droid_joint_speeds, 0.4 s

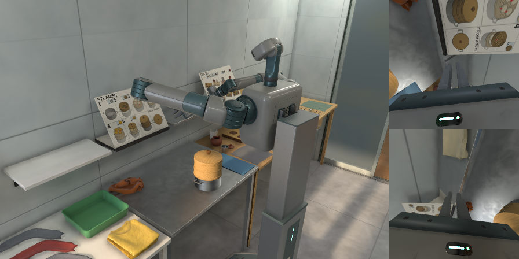R joints 86 49 -92 125 43 -52 -18, 660 -109 451, 65 45 -61, -63 -13 -77, 15. L joints 105 35 -115 132 32 -72 27, 641 105 451, 78 -16 -61, 63 13 77, 15. Torso joints 935. Base. Camera -727 1216 1126, 67 -62 -40, -68 -74 1

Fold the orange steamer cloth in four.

[0.00, 0.00, 0.00, 0.00, 0.00, 0.00, 0.00, 0.88, 0.00, 0.00, 0.00, 0.00, 0.00, 0.00, 0.00, 0.88, -0.055, 0.000, 0.000, 0.000]
